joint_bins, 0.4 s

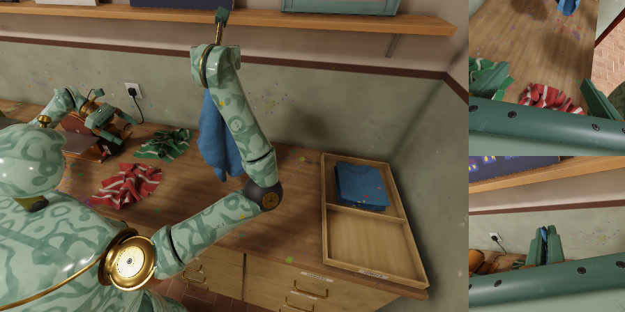R joints 122 49 -40 97 -137 96 -4, 560 -270 543, 92 34 -17, 35 -94 0, 5. L joints 92 45 -47 110 135 -88 11, 497 87 251, 13 -79 -61, -99 -16 1, 110. Torso joints 219. Base. Camera -17 -499 738, 70 22 -68, 29 -96 -1

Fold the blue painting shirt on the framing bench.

128 128 128 128 128 128 128 16 128 128 128 129 128 128 129 255 128 128 128 128
